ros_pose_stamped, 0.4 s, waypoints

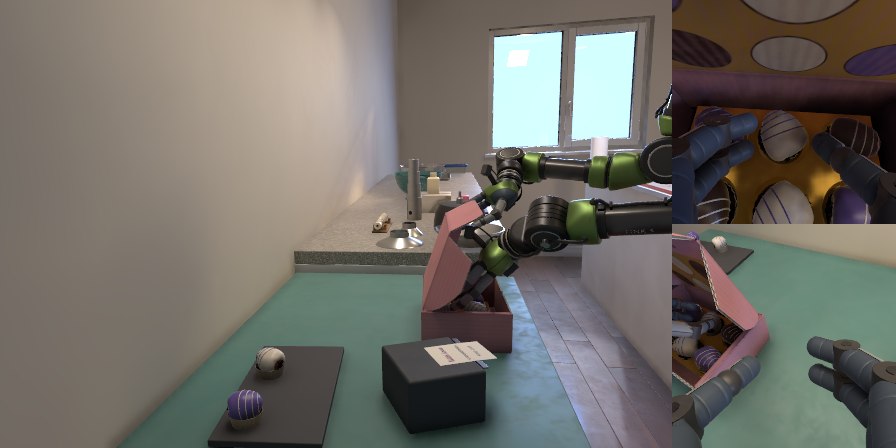R 557 -226 169, 68 49 -54, 58 -81 0, 36, tips 0 -27 145, 12 26 147, -12 26 146. L 598 6 66, 72 2 -69, 0 -100 -3, 42, tips 0 30 145, 12 -28 146, -12 -30 147. Base. Camera 608 979 394, 22 -96 -18, -98 -21 -4
right_pose: {position: {x: 0.5573, y: -0.2264, z: 0.1686}, orientation: {x: -0.837, y: -0.267, z: -0.455, w: 0.147}}
right_gripper: {position: 0.0358}
right_thumb: {thumb_x: 0.0000, thumb_y: -0.0270, thumb_z: 0.1455}
right_index: {index_x: 0.0115, index_y: 0.0258, index_z: 0.1470}
right_middle: {middle_x: -0.0115, middle_y: 0.0260, middle_z: 0.1464}
left_pose: {position: {x: 0.5977, y: 0.0055, z: 0.0657}, orientation: {x: -0.920, y: 0.004, z: -0.392, w: 0.012}}
left_gripper: {position: 0.0423}
left_thumb: {thumb_x: 0.0000, thumb_y: 0.0301, thumb_z: 0.1450}
left_index: {index_x: 0.0115, index_y: -0.0283, index_z: 0.1463}
left_middle: {middle_x: -0.0115, middle_y: -0.0304, middle_z: 0.1466}
base: {forward: 0.0000, left: 0.0000, turn_left: 0.000}

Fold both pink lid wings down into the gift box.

right_pose: {position: {x: 0.5568, y: -0.2254, z: 0.1688}, orientation: {x: -0.837, y: -0.267, z: -0.455, w: 0.147}}
right_gripper: {position: 0.0360}
right_thumb: {thumb_x: 0.0000, thumb_y: -0.0270, thumb_z: 0.1454}
right_index: {index_x: 0.0115, index_y: 0.0259, index_z: 0.1469}
right_middle: {middle_x: -0.0115, middle_y: 0.0257, middle_z: 0.1463}
left_pose: {position: {x: 0.5258, y: 0.0260, z: 0.1144}, orientation: {x: -0.914, y: 0.036, z: -0.405, w: -0.009}}
left_gripper: {position: 0.0445}
left_thumb: {thumb_x: 0.0000, thumb_y: 0.0311, thumb_z: 0.1450}
left_index: {index_x: 0.0115, index_y: -0.0303, index_z: 0.1463}
left_middle: {middle_x: -0.0115, middle_y: -0.0309, middle_z: 0.1466}
